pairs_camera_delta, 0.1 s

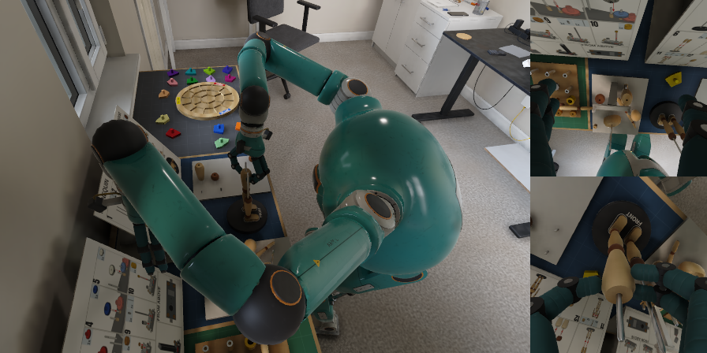R -55 1 879, -13 79 60, 77 46 -44, 27, tips 0 -24 130, 12 20 131, -12 20 131. L -217 113 610, -4 68 73, -22 -72 66, 126, tips 0 75 145, 12 -74 147, -12 -74 147. Base. Camera 822, 4 -68 -73

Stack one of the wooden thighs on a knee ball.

R: position x=+0 y=+0 z=+0 grip=+8 thumb thumb_x=+0 thumb_y=-4 thumb_z=+0 index index_x=+0 index_y=+6 index_z=+0 middle middle_x=+0 middle_y=+5 middle_z=+0 | base forward=+0 left=+0 turn_left=+0.0
